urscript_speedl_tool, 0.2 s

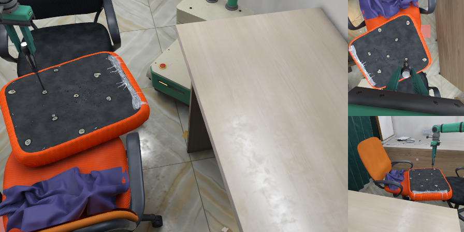R -514 815 923, 0 100 0, -99 0 12, 35. Camera 1684, 1 79 61, 100 -1 0

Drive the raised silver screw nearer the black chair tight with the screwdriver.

speedl(in_tool([0.001, -0.001, -0.002, 0.01, 0.00, -2.22]), a=5)
rq_move(204)
